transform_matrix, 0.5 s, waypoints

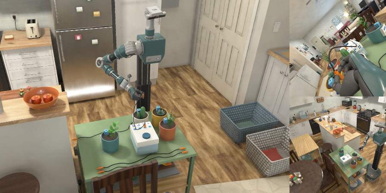R 341 -141 202, 57 81 -17, 82 -57 3, 1, tips 18 35 106, 19 57 108, 7 45 62, -11 43 55, -22 42 51. Base. Camera 2091 -749 1374, -80 28 -54, 32 95 2
matrix: 0.072 0.822 0.565 0.341 0.157 -0.569 0.807 -0.141 0.985 0.031 -0.170 0.202; gripper: 0.001; thumb: 0.018 0.035 0.106; index: 0.019 0.057 0.108; middle: 0.007 0.045 0.062; ring: -0.011 0.043 0.055; little: -0.022 0.042 0.051
base: 0.000 0.000 0.000

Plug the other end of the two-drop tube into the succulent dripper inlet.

matrix: 0.099 0.689 0.718 0.407 0.149 -0.724 0.673 -0.077 0.984 0.040 -0.174 0.199; gripper: 0.000; thumb: 0.019 0.047 0.100; index: 0.021 0.042 0.098; middle: 0.006 0.045 0.062; little: -0.022 0.042 0.050
